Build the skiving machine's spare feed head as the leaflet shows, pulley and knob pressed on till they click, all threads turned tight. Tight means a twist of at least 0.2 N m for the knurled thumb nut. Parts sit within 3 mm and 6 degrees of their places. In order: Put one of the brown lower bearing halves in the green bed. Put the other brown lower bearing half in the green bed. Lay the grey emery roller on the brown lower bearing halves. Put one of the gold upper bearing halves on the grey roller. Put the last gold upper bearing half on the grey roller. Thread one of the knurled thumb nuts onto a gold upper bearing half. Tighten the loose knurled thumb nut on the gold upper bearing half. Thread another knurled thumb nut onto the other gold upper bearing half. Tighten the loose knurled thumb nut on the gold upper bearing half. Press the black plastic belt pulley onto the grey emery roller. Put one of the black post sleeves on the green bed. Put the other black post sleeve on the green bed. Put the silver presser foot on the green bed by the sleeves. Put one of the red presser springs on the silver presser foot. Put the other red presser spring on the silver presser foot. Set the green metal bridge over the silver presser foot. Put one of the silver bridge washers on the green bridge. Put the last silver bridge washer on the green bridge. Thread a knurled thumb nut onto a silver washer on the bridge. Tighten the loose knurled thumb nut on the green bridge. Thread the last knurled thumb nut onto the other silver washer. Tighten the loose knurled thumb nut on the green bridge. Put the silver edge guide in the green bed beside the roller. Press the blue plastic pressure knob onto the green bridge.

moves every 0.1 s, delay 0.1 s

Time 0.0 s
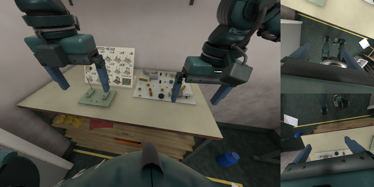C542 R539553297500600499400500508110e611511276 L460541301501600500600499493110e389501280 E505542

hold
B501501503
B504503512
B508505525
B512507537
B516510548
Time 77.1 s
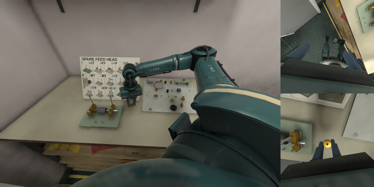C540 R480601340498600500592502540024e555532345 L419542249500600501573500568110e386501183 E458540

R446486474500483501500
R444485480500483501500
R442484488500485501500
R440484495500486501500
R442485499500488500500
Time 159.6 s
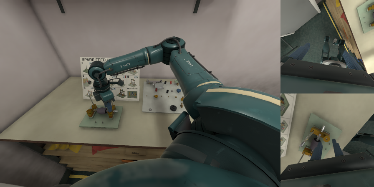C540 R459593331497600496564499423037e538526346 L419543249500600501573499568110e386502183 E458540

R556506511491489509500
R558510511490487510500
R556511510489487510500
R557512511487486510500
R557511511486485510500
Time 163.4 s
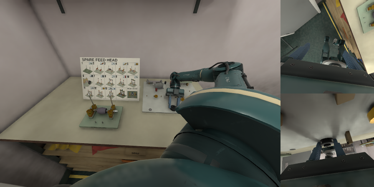C540 R552617350487564425599501484039e585544331 L419543249500600501573499568110e386502183 E458540

R494485499502498500500
R482484497507494502500
R469488495512489504500
R459493494518484507500
R454497493522481511500
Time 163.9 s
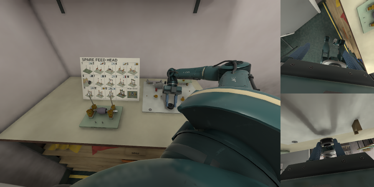C540 R542611348494574433600506497039e588542328 L419543249500600501573499568110e386502183 E458540

R454498493523479514500
R457498494522479515500
R459498495521479517500
R461498495520479518500
R463498494518479520500
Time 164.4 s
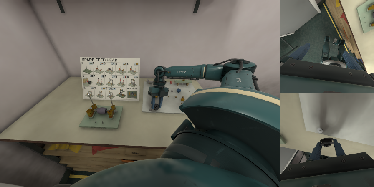C540 R518609344490594467587525543039e589541328 L419543249500600501573499568110e386502183 E458540

R463499494516479521500
R463499495514480522500
R462499494512479524500
R462499494510480524500
R459499494509480524500
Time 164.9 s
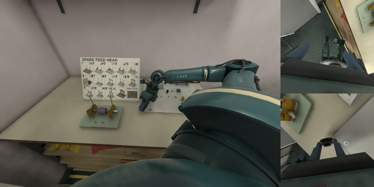C540 R497608341459590483548537579039e589541328 L419543249500600501573499568110e386502183 E458540

R456499493506481524500
R455500493504482522500e479504517
R461502495503487516500
R469505497502492510500
R482509498500497505500
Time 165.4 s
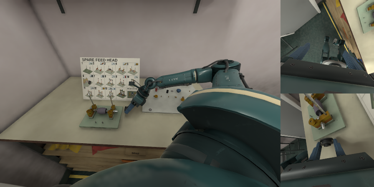C540 R475608337435571474506539592037e579544335 L419543249500600501573499568110e386502183 E458540

R494509499
R500506500
R500502500500500500500
hold
hold
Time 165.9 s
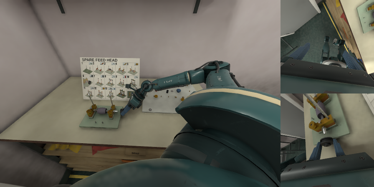C540 R472611336433569473504540592038e577546336 L419543249500600501573499568110e386502183 E458540

hold
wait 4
R496499501500501504500
R491497501501502507500
R492497501501503506500
R493498501500502505500
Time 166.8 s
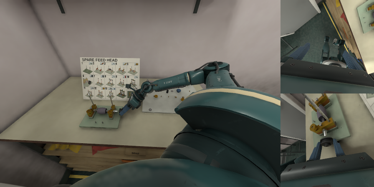C540 R469611337428565475504539592038e577546336 L419543249500600501573499568110e386502183 E458540

R494499501
R494500500
R494500501
R494500501
hold
